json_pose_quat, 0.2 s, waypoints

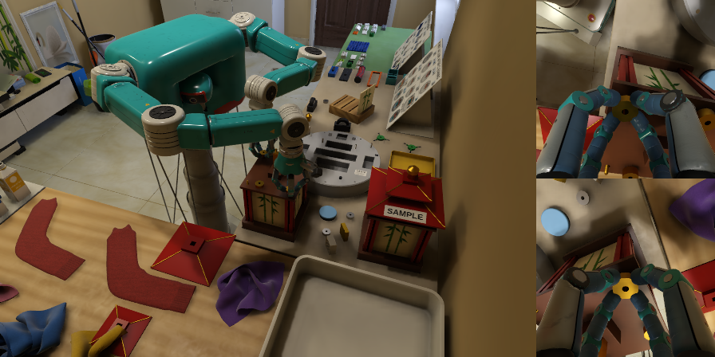R 551 -116 203, 0 0 -100, -78 -63 0, 19, tips 0 -16 122, 16 0 122, 0 16 122, -16 0 122. L 388 -33 201, 0 0 -100, 24 97 0, 19, tips 0 15 122, 16 0 123, 0 -16 122, -16 0 122. Base. Camera 967 -697 872, -49 57 -66, 78 63 -2
{"right": {"position": [0.551, -0.116, 0.203], "rotation": [0.001, 0.902, -0.431, 0.002], "gripper": 0.019, "thumb": [0.000, -0.016, 0.122], "index": [0.016, 0.000, 0.122], "middle": [0.000, 0.016, 0.122], "ring": [-0.016, 0.000, 0.122]}, "left": {"position": [0.388, -0.033, 0.201], "rotation": [0.002, 0.120, 0.993, 0.001], "gripper": 0.019, "thumb": [0.000, 0.015, 0.122], "index": [0.016, 0.000, 0.123], "middle": [0.000, -0.016, 0.122], "ring": [-0.016, 0.000, 0.122]}, "base": [0.000, 0.000, 0.000]}

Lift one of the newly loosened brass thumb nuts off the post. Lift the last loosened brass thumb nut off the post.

{"right": {"position": [0.552, -0.116, 0.204], "rotation": [0.003, 0.900, -0.435, 0.005], "gripper": 0.003, "thumb": [0.000, -0.008, 0.118], "index": [0.001, -0.001, 0.114], "middle": [-0.001, 0.000, 0.114], "ring": [-0.005, -0.001, 0.117]}, "left": {"position": [0.388, -0.033, 0.202], "rotation": [0.001, 0.124, 0.992, 0.001], "gripper": 0.003, "thumb": [0.000, 0.005, 0.117], "index": [0.000, 0.000, 0.115], "middle": [0.000, -0.004, 0.116], "ring": [-0.001, 0.000, 0.114]}, "base": [0.000, 0.000, 0.001]}
